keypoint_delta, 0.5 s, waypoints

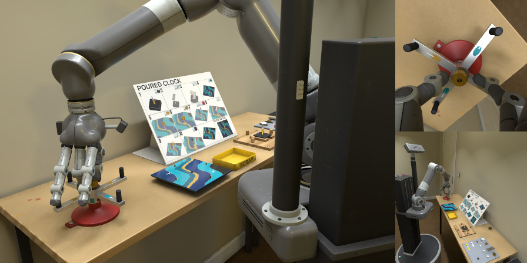R -272 359 767, 0 100 0, -6 0 -100, 42, tips 0 -34 176, 30 125 157, 0 32 178, -30 125 156. Base. Camera 1315, -1 30 95, 100 2 0

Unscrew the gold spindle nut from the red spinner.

R500500500548499465452500538t500500500i500501499m500500500r500500500 B500500500
